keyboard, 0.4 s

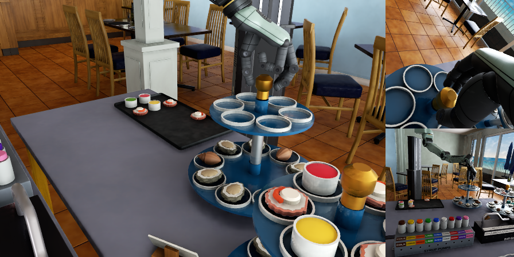R 168 218 730, 0 100 0, 96 0 -28, 44, tips 19 24 148, 31 87 150, 8 88 150, -14 48 79. Base. Camera 517, 1 43 90, 100 -1 0

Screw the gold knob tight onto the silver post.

> w1 x5 thumb 0 3 0 index 0 -4 0 middle 0 -3 0
